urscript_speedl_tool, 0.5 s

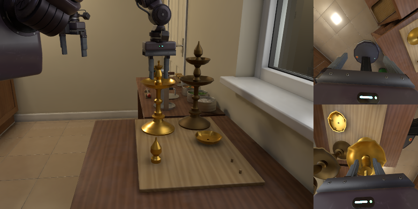R 9 187 916, 0 100 0, -96 0 -29, 42. L -338 124 1063, 0 100 0, 84 0 -55, 110. Base. Camera 409, 0 31 95, 100 -1 0

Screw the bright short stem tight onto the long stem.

speedl(in_tool([0.001, 0.001, 0.000, 0.00, 0.00, -2.11]), a=5) # right
rq_move(250) # right
speedl(in_tool([0.000, 0.000, 0.000, 0.00, 0.00, 0.00]), a=5) # left
rq_move(0) # left
set_base([0.000, 0.000, 0.000])
